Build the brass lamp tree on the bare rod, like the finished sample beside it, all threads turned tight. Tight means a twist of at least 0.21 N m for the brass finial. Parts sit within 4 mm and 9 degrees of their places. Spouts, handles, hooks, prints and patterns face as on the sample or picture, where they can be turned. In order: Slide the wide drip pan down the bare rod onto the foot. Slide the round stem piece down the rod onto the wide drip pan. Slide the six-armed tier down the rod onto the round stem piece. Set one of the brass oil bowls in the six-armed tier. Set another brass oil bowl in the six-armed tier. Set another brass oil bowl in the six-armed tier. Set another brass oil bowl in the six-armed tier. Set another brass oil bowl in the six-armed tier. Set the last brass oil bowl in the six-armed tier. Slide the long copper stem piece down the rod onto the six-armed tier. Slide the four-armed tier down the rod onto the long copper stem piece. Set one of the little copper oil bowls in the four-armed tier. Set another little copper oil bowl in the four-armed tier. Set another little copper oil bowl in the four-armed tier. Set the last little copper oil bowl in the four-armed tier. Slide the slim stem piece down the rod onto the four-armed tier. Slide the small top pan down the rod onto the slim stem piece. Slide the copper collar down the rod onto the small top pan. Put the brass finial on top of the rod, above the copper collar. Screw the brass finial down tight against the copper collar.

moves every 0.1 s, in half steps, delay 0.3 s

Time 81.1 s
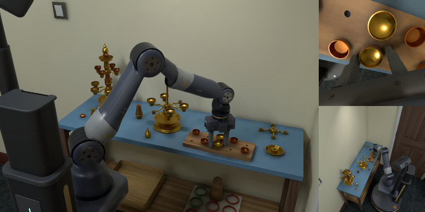C528 R560692520500600500599500515050e490590496

R498498499500500500460
R498498499500500500490
R498498499500500500490
R500500500500500500490
hold
hold
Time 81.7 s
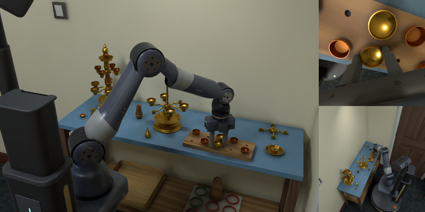C528 R560692520500600500599500515041e490590496

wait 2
R498484499
R497466500
R488440506500502500500
R473424512500504500500
R452420524500508500500
R430430533500510500500
R418440539500510500500
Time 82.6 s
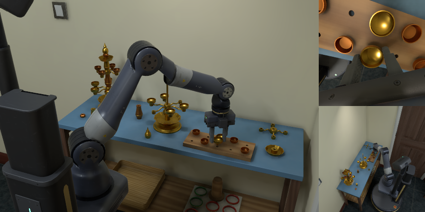C528 R559685520500600500599500515041e487588496

R413448542499512502500
R412454544500512503500
R411454545502512501500
R411456545500514500500
R411460545499514502500
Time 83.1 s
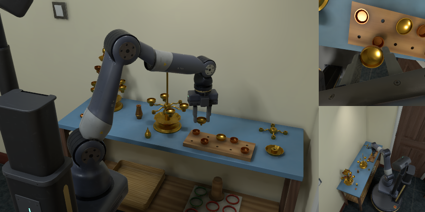C528 R538666531500600500600500505041e466577494

R412462547500512503500
R413464549502512501500
R412476557502514501500
R420490563502514501500
R436512562500512500500
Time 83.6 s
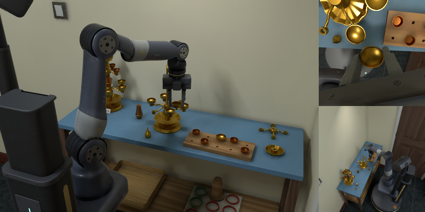C528 R516655542500600500600500493041e453573491

R453532552500510500500
R475538534
R490530513502502501500
R499516502
R500504500
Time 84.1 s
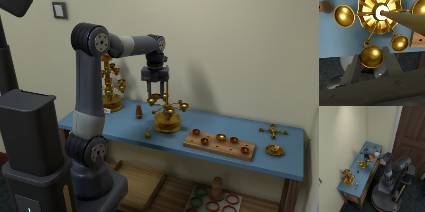C528 R497655558501600500598499482041e448573493

hold
hold
R499506492
R498512486
R498520486
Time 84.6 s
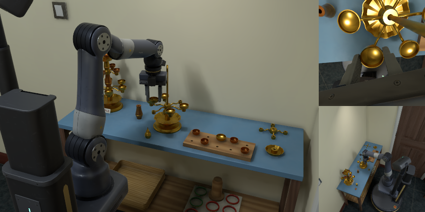C528 R495660560500600500598500481041e449573495

R500526490
R499524494
R501518498
R500516500
R500514500
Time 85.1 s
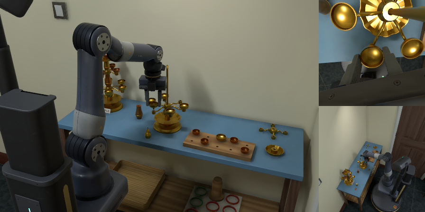C528 R495665557500600500598500481041e448573494

R500510500
R501506498500500500510
hold
hold
hold
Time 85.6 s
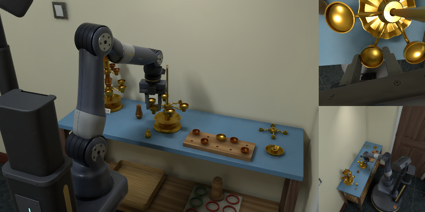C528 R495669557500600500598500481041e450573496

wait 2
R498484499
R501470498
R515456494500498500500
R532452487499496502500
R556460479499494502500
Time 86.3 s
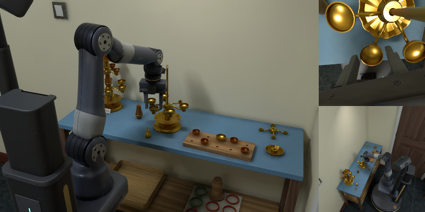C528 R495667557500600500598500481051e449573495

R576476472500490500500
R590490467500488500500
R595500467500488500500
R596510465500488500500
R594520465500488497500
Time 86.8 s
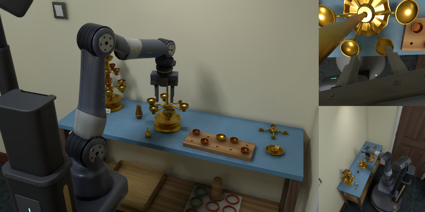C528 R509657552500600500599500487051e452573494

R595528467500486497500
R592532467500486500500
R592536467500486500500
R590538467500488497500
R587544468500488497500
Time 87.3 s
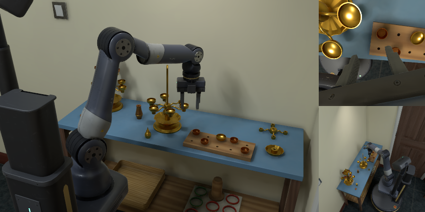C528 R538663542499600500600501501051e470580499

R583550470501488498500
R569556475501490498500
R552558481500494500500
R530546490
R514530495500498497500
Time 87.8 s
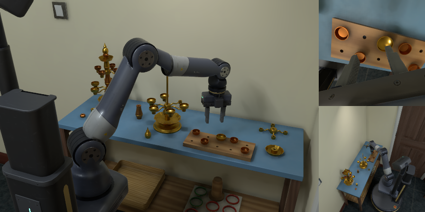C528 R559675534500600500599500511051e485588501

R501512498
hold
hold
hold
R500510500
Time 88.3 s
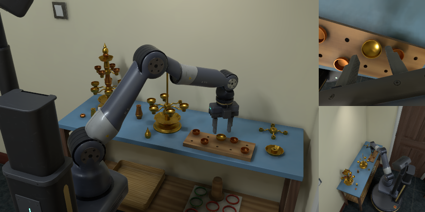C528 R565684532500600500599500514051e493594502

R500522500
R500532500
R500534500
R500526500
R500510500
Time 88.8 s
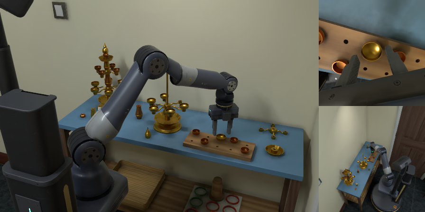C528 R566688532500600500599500514051e494595502

R498502499
R497500500500500500460
R498498499500500500460
R500498500500500500460
R500498500500500500490
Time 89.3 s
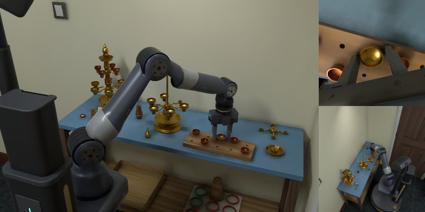C528 R566692532500600500599500514049e495596503

R498498499500500500490
R498498499500500500490
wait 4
R498484499
R497466500
R493438510500502500500
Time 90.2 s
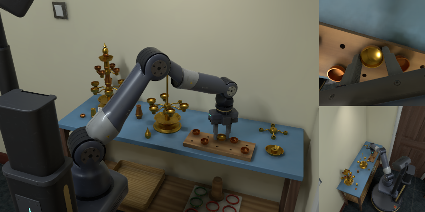C528 R566692532500600500599500514041e495597503

R485418524
R470416543500504500500
R460424560500506500500
R453432572500506500500
R449440577502506501500
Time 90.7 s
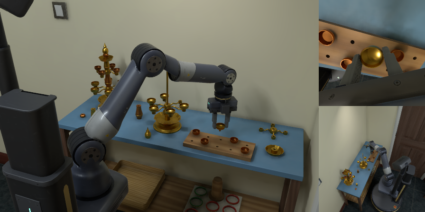C528 R562675538500600500599500512041e489592503

R445446579502508501500
R445450579500508500500
R443452582500506500500
R441458581500506500500
R434468581502506501500
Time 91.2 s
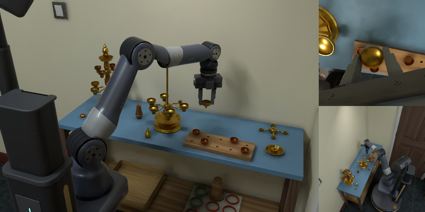C528 R550661557500600500600500506041e482589508

R429484577502506501500
R432508564500506500500
R441528545
R463534522
R484528508
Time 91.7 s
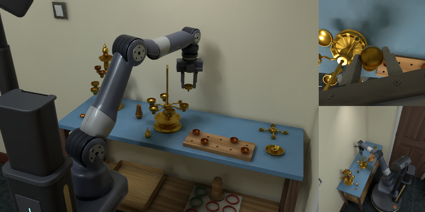C528 R531654580500600499600500499041e473589518

R497514500
R498504499
hold
hold
R501498498
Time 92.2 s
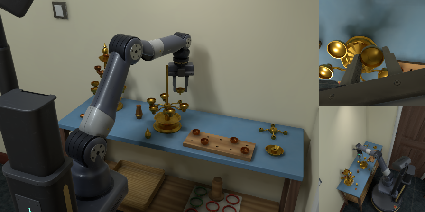C528 R526660584500600500600500499041e472589520

hold
R501502496
R500510490
R500518487
R500524487
R499524492
R498520496
R498516499
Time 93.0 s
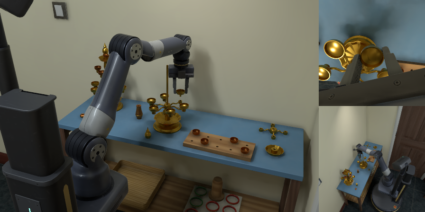C528 R526663582500600500600500499041e472588519

R500516497
R501512498
R500506500
R498502499500500500510
hold
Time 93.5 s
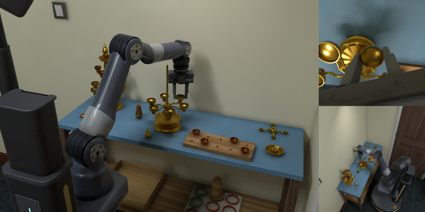C528 R526668581500600500600500499041e472589519

hold
hold
hold
hold
hold
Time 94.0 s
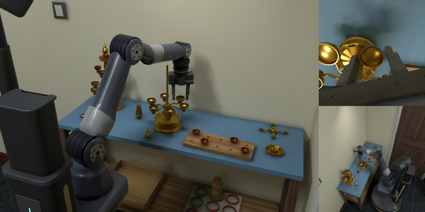C528 R526669581500600500600500499051e472589520

R501486498
R498470499503502500500
R489444502506506499500
R478424503506508499500
R464420505510514500500
R450422510513520500500
R437426510517524498500
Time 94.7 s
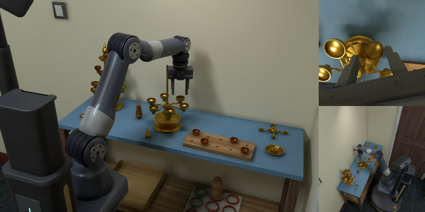C528 R524660582500600502600500496051e471587518

R429434511518526496500
R426444509518528496500
R422460507521530496500
R423484502522528494500
R428506499520526493500
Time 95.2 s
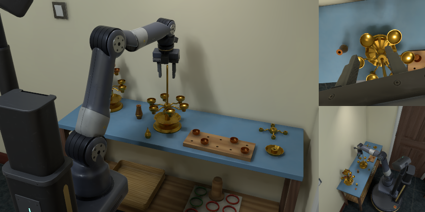C528 R508641585505599516597499475051e458579508

R434526495522526491500
R439540491521524488500
R443548489520524487500
R446552489520524487500
R450552490520522487500
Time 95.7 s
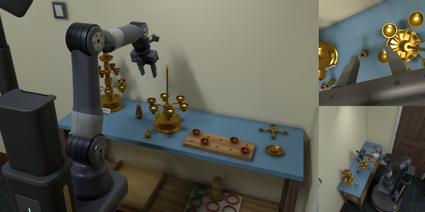C528 R487642585520592534586500449051e442571489

R457550490517520488500
R465548494514520491500
R471548496512518491500
R475550496510516490500
R481552498510514490500
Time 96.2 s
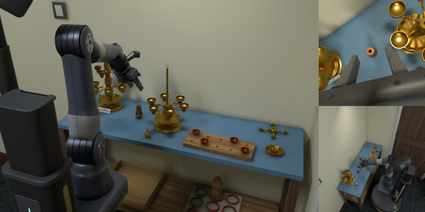C528 R474656583539582542574500433051e438571483

R490558503509512492500
R497558508506508495500
R504546508504506498500
R505526506
R505512504
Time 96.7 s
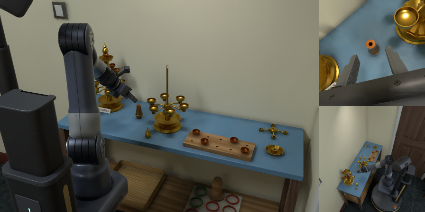C528 R470670583550575543566499425051e437572491

hold
hold
hold
hold
R510508507
R521522516
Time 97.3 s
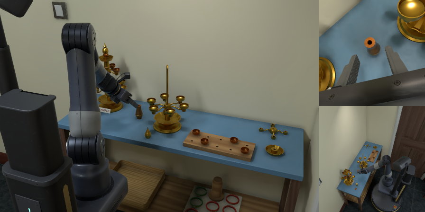C528 R470676584551574543565500424051e437573498

R531548526
R534566531
R526568522
R514554511
R506532502501500498500
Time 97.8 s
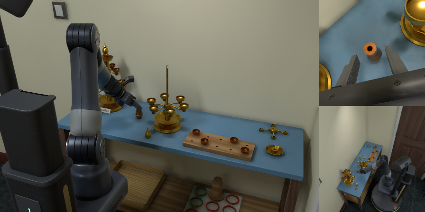C528 R476685590551575543564500424051e440577511

R503512500
hold
hold
R498498499500500500460
R498500499500500500460
